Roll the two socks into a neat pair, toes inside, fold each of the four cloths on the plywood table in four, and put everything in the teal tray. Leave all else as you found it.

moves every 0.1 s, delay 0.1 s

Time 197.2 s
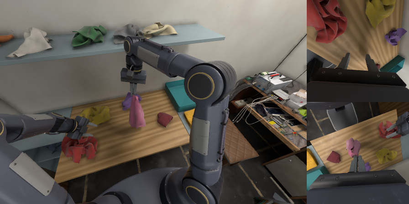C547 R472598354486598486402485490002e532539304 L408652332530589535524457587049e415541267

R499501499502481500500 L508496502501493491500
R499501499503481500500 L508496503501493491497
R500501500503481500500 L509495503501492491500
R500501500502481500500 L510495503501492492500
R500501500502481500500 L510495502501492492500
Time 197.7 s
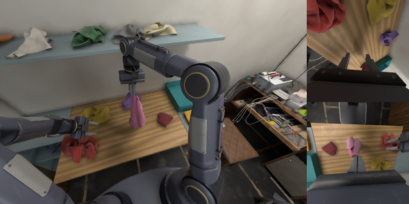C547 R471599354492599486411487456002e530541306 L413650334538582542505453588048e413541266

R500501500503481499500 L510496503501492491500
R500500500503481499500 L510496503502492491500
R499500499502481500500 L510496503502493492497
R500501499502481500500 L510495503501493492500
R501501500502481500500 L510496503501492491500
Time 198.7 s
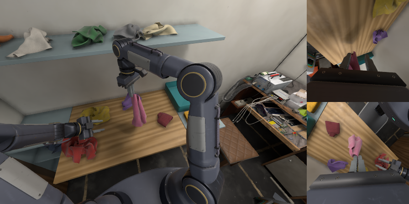C547 R470601355500600492461493408002e529542308 L422647338547567558465454582043e410542264

R500501500501481500500 L510497503500495490495
R500501499501481501500 L510497503500496489500e498504509
R500501499501480501500 L511497503500496489496
R501500500501481501500 L511497502500496490500
R500500500501482501500 L510497502499496490500
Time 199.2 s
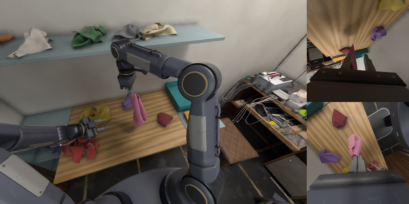C547 R469601355502600494493495400002e530543309 L427646340553558562451461578037e408544267

R500500499501489501500 L507498501500497494500
R501500499500496500500 L503498500500499498500
L501499499
hold
hold
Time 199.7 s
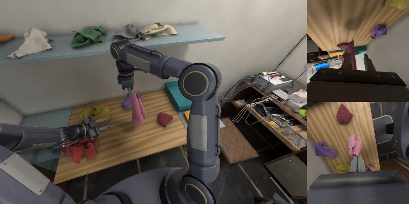C547 R469602355502600495510495401002e530543310 L430645341556553564445467576037e407545268

hold
hold
R501499499501492500500 L505498501500498496500
R500500500501484501500 L510497503500496491497
R500500500501481501500 L511497503500495489500
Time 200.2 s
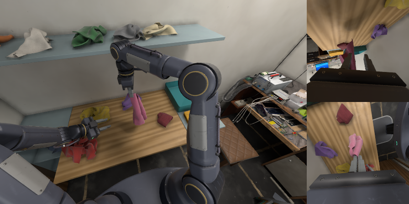C547 R469602356502600496514495401002e530543310 L430645341557552564443468576037e407545268

R500501500501480501500 L511497503500496489500
R500500499501480501500 L512498503499496490500
R500500499501481501500 L512498503499496490500
R501500499501481501500 L512497503500495489500
R500500499501481501500 L511497503500495489500
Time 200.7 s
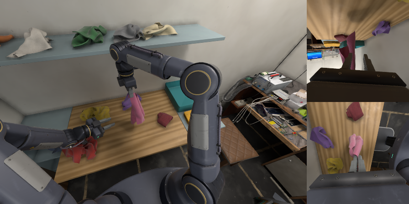C547 R469602356501600498548497412002e531543311 L436644344560541568433481571034e405548272

R500500500501481501500 L512497503500496490497
R500501500501481501500 L512498503500496490500
R501501500501480501500 L512498503499496489500
R501500499501481501500 L511498503499496490500
R500499499500488500500 L508499501500497494500
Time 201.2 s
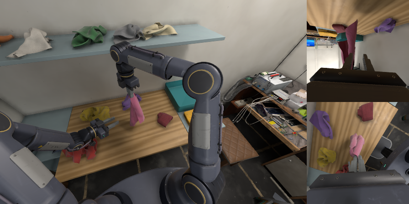C547 R469603356500600500575500434002e533544312 L442643346561530573425495565031e403552276

hold
L501499499
hold
hold
hold
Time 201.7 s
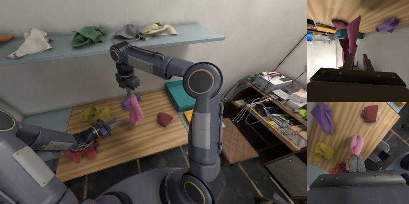C547 R468603356500600500582500443002e533544312 L444643346561526575423499563031e402554277

hold
hold
hold
hold
hold
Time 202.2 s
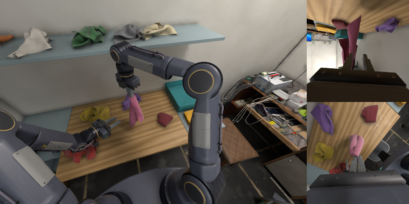C547 R468603356500600500582500442002e533544312 L444643346561526575423499563031e402554277

hold
hold
hold
hold
hold
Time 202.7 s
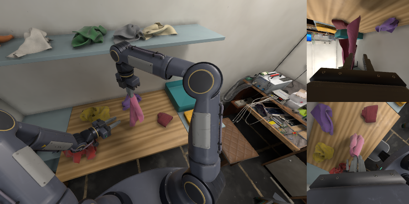C547 R468603356500600500582500442002e533544312 L444643346561526575423499563031e402554277

hold
hold
hold
hold
hold
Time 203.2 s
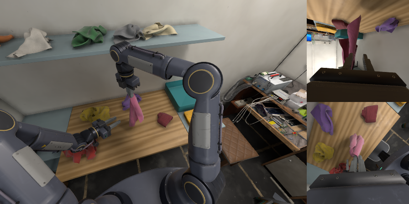C547 R468603356500600500582500442002e533544312 L444643346561526575423499563031e402554277

hold
hold
L510503498500507499500
L519507496501514499497
L522509496501517499500
L523508496501518499500
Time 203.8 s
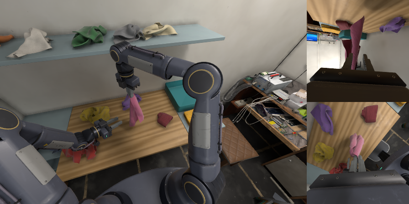C547 R468603356500600500582500442002e533544312 L447645346568525569429500571031e402556280

L524507498501518499500
L524507499501517499500
L524507501501514499500
L524506502501511499500
L525505502500509499500
